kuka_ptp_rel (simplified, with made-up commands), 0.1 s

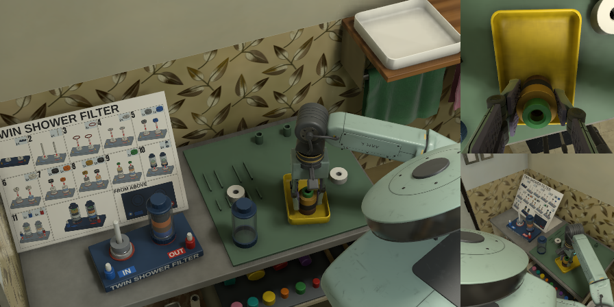R joints 90 102 -71 124 -69 98 -103, 561 -159 51, 0 0 -100, -64 -77 0, 42. Torso joints 605. Base. Camera -268 741 1443, 55 -44 -71, -66 -75 -3

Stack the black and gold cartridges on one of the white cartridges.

PTP_REL {A1 0.07, A2 0.15, A3 0.33, A4 -0.29, A5 0.28, A6 0.27, A7 -0.23}
GRIP(32.9)
